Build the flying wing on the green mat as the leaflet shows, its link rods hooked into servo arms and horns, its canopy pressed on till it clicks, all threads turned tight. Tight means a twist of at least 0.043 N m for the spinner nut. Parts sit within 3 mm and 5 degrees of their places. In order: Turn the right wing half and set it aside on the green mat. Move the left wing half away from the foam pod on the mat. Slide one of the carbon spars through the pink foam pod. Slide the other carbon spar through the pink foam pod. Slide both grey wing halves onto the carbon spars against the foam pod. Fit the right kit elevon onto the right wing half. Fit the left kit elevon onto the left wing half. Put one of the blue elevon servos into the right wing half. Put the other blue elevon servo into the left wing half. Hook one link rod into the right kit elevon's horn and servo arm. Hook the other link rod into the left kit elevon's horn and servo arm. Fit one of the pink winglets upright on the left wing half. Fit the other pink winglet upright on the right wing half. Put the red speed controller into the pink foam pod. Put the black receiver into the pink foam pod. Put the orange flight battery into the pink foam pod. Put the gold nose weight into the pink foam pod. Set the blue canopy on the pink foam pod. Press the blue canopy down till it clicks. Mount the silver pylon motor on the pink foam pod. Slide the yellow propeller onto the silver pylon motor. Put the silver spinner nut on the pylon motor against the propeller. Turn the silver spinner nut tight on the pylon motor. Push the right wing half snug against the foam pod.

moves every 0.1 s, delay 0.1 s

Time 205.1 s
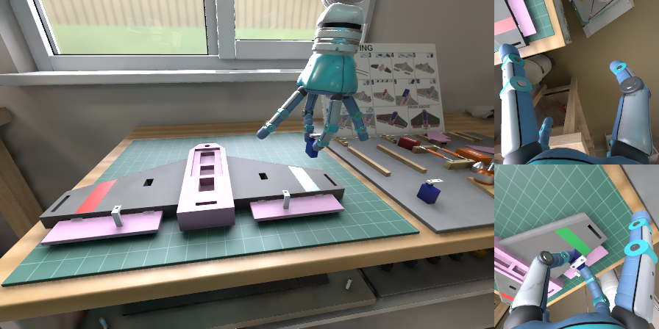C528 R523529333493600499516500401020t500484623i590500613m500517624r410500614e592445321 L406507269499600499565500424122t500568623i593500611m500432623r404500609e368449208 E474528

R465510504
R479517502501499501500
R491520501
R498518500
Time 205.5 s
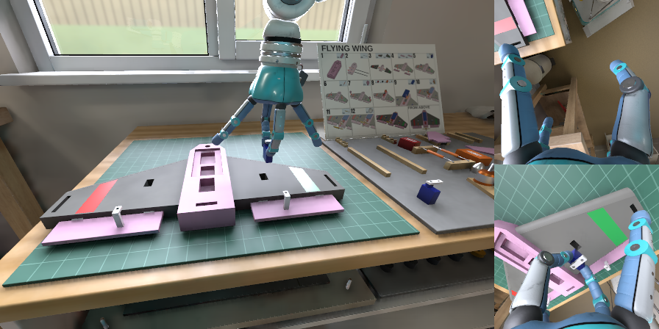C528 R507534335493600499516500401020t500484623i590500613m500517624r410500614e576449327 L406507269499600499565500424122t500568623i593500611m500432623r404500609e368449208 E474528

R501510499
hold
hold
R500503500
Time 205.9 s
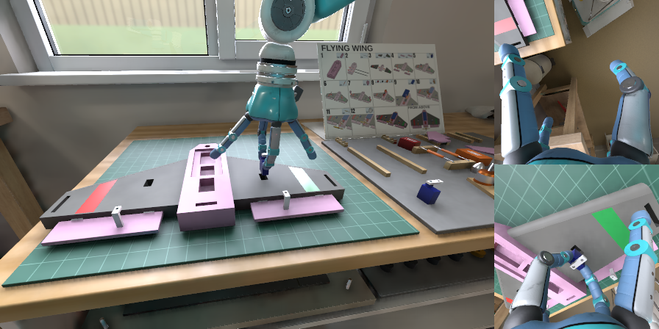C528 R506539335493600499516501401020t500484623i590500613m500517624r410500614e575452328 L406507269499600499565500424122t500568623i593500611m500432623r404500609e368449208 E474528

R500508500501500499500
R500509499
R500508499
R501508500
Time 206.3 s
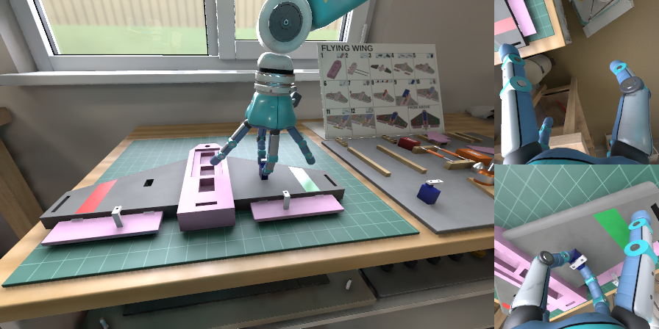C528 R506542335493600500516501401020t500484623i590500613m500517624r410500614e573453328 L406507269499600499565500424122t500568623i593500611m500432623r404500609e368449208 E474528

R501508499
R500504499
hold
hold
